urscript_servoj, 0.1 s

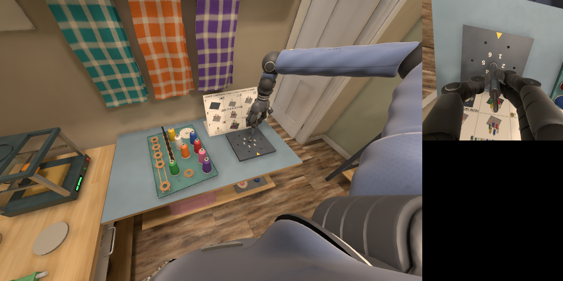R joints 112 64 -120 106 -78 6 34, 689 -507 186, 0 0 -100, -11 99 0, 4, tips 0 -15 177, 15 10 178, -15 13 178. Torso joints 778. Base. Camera 131 -35 763, 65 -21 -73, -31 -95 0
servoj([1.9497, 1.1160, -2.0977, 1.8548, -1.3538, 0.0994, 0.5990])
rq_move(249)
set_thumb([0.000, -0.015, 0.177])
set_index([0.015, 0.010, 0.178])
set_middle([-0.015, 0.013, 0.178])
set_torso([0.778])
set_base([0.000, 0.000, 0.0000])

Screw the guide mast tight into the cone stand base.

servoj([1.9389, 1.1174, -2.0808, 1.8575, -1.3614, 0.0984, 1.0036])
rq_move(255)
set_thumb([0.000, -0.006, 0.173])
set_index([0.015, 0.007, 0.176])
set_middle([-0.015, 0.008, 0.175])
set_base([0.000, 0.000, 0.0001])
